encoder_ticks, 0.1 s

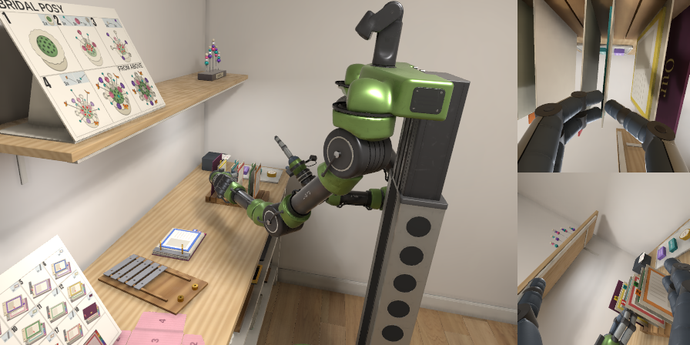R joints -9 -49 140 -147 -52 -92, 318 -355 292, 59 -79 17, -35 -43 -83, 126, tips 0 -81 142, 12 79 144, -12 80 144. L joints -44 34 58 55 -14 -153, 552 -408 150, -10 -98 -18, 99 -10 3, 2, tips 0 10 144, 12 -10 145, -12 -9 145. Torso joints 564. Base. Camera 155 1094 760, 17 -92 -36, -98 -20 6
1942,1485,3637,377,1454,1004,126,0,-81,142,12,79,144,-12,80,144,1553,2432,2709,2668,1883,309,2,0,10,144,12,-10,145,-12,-9,145,564,0,0,2048

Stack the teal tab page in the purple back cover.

1944,1485,3637,375,1455,1006,126,0,-81,142,12,80,143,-12,80,144,1551,2433,2707,2665,1885,312,13,0,16,146,12,-13,146,-12,-14,147,564,0,0,2048
